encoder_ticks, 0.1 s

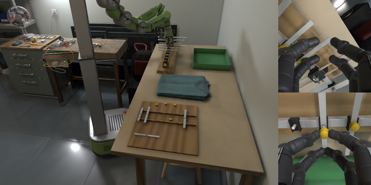R joints -32 37 9 52 134 113 108, 594 82 136, 17 -8 -98, 40 92 0, 11, tips 18 -14 146, 18 13 146, -18 5 147, -18 -6 146. L joints 10 18 20 74 120 148 46, 555 283 162, 0 0 -100, -45 89 0, 18, tips 18 17 147, 18 -17 147, -18 -16 146, -18 16 147. Torso joints 814. Base. Camera -2 -1631 827, 14 83 -54, 98 -20 -4
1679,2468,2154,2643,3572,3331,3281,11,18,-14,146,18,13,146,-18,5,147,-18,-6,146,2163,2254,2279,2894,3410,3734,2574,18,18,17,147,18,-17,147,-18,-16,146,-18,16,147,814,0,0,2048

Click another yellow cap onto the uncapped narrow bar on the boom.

1683,2468,2144,2641,3589,3310,3291,0,18,-3,141,18,-1,139,-18,-12,138,-18,11,137,2163,2254,2279,2894,3410,3734,2574,18,18,16,147,18,-17,147,-18,-16,146,-18,16,147,814,0,0,2048
